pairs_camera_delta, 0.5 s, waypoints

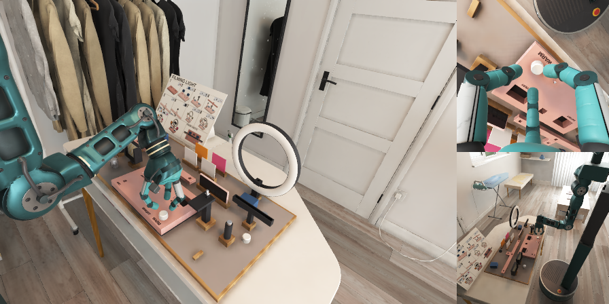R -180 142 670, -10 87 48, -86 -32 39, 36, tips 0 -26 152, 22 13 152, -23 14 153. Base. Camera 595, 11 -85 -51

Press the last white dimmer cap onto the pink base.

position x=+103 y=-18 z=-60 rotation rx=-0.1 ry=-2.8 rz=-3.4 grip=-1 thumb thumb_x=+0 thumb_y=+0 thumb_z=+0 index index_x=+0 index_y=+0 index_z=+0 middle middle_x=+0 middle_y=+0 middle_z=+0
